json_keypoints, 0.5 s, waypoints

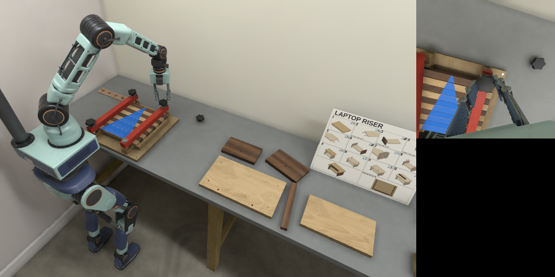R 519 -154 130, 0 0 -100, 51 -86 0, 42. Base. Camera -433 -949 991, 64 35 -68, 49 -87 2
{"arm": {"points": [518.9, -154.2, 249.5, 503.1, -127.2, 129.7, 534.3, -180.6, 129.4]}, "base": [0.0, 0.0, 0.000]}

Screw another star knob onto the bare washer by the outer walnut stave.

{"arm": {"points": [516.6, -155.2, 247.5, 532.6, -134.0, 127.6, 501.2, -175.7, 127.4]}, "base": [-0.4, -0.2, 0.000]}
